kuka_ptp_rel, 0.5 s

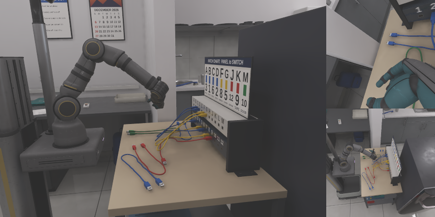R joints -19 25 -25 107 69 79 -10, 428 177 160, -55 81 -19, 68 30 -67, 13, tips 12 21 104, 13 58 105, 5 37 62. Torso joints 482. Base. Camera 352 -933 394, 12 97 -23, 99 -13 -3

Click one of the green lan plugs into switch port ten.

PTP_REL {A1 -3.97, A2 -3.07, A3 4.92, A4 2.79, A5 -9.99, A6 2.97, A7 -41.85}
GRIP(13.3)
